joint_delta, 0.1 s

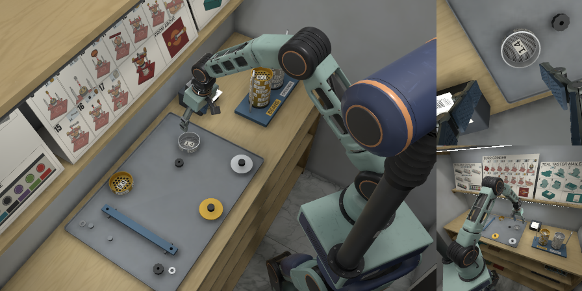R joints -28 44 2 88 -4 35 3, 574 304 136, 21 11 -97, -48 88 -1, 91. Torso joints 386. Base. Camera -323 571 1252, 55 -22 -81, -37 -93 0

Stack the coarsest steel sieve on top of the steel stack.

R488536506501494452496500 B500500500
